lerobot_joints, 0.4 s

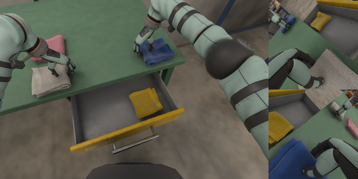R joints 93 20 -51 34 122 -107 -43, 642 -50 841, 7 -25 -97, -28 92 -26, 32, tips 12 16 104, 17 60 105, 3 61 105. L joints 46 47 -7 100 117 -129 10, 518 283 840, -9 24 -97, -34 90 26, 31, tips 13 -16 104, 18 -60 106, 4 -61 105. Torso joints 158. Base. Head 0 45. Camera 197 1 1254, 52 0 -86, 0 -100 0
{"right_j1.pos": 93.1, "right_j2.pos": 19.5, "right_j3.pos": -51.1, "right_j4.pos": 34.1, "right_j5.pos": 121.9, "right_j6.pos": -106.6, "right_j7.pos": -42.7, "right_grip.pos": 39, "right_thumb_x.pos": 12.5, "right_thumb_y.pos": 16.0, "right_thumb_z.pos": 104.3, "right_index_x.pos": 17.4, "right_index_y.pos": 60.1, "right_index_z.pos": 105.4, "right_middle_x.pos": 3.4, "right_middle_y.pos": 60.6, "right_middle_z.pos": 105.0, "left_j1.pos": 45.9, "left_j2.pos": 47.5, "left_j3.pos": -6.7, "left_j4.pos": 99.5, "left_j5.pos": 117.1, "left_j6.pos": -129.4, "left_j7.pos": 10.2, "left_grip.pos": 39, "left_thumb_x.pos": 13.2, "left_thumb_y.pos": -16.3, "left_thumb_z.pos": 104.3, "left_index_x.pos": 17.6, "left_index_y.pos": -59.8, "left_index_z.pos": 105.6, "left_middle_x.pos": 3.5, "left_middle_y.pos": -60.6, "left_middle_z.pos": 105.3, "t1.pos": 157.8, "forward.pos": 0.0, "left.pos": 0.0, "turn_left.pos": 0.0, "pan.pos": 0.0, "tilt.pos": 44.9}

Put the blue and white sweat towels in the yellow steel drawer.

{"right_j1.pos": 93.3, "right_j2.pos": 19.5, "right_j3.pos": -50.9, "right_j4.pos": 33.0, "right_j5.pos": 122.0, "right_j6.pos": -106.9, "right_j7.pos": -43.5, "right_grip.pos": 25, "right_thumb_x.pos": 12.5, "right_thumb_y.pos": 21.5, "right_thumb_z.pos": 104.3, "right_index_x.pos": 17.4, "right_index_y.pos": 52.1, "right_index_z.pos": 105.5, "right_middle_x.pos": 3.4, "right_middle_y.pos": 53.8, "right_middle_z.pos": 105.1, "left_j1.pos": 45.5, "left_j2.pos": 48.0, "left_j3.pos": -6.4, "left_j4.pos": 99.8, "left_j5.pos": 117.5, "left_j6.pos": -129.3, "left_j7.pos": 10.0, "left_grip.pos": 23, "left_thumb_x.pos": 12.6, "left_thumb_y.pos": -21.7, "left_thumb_z.pos": 104.3, "left_index_x.pos": 17.6, "left_index_y.pos": -50.7, "left_index_z.pos": 105.7, "left_middle_x.pos": 3.5, "left_middle_y.pos": -52.9, "left_middle_z.pos": 105.4, "t1.pos": 157.7, "forward.pos": 0.1, "left.pos": 0.0, "turn_left.pos": 0.0, "pan.pos": 0.0, "tilt.pos": 45.1}
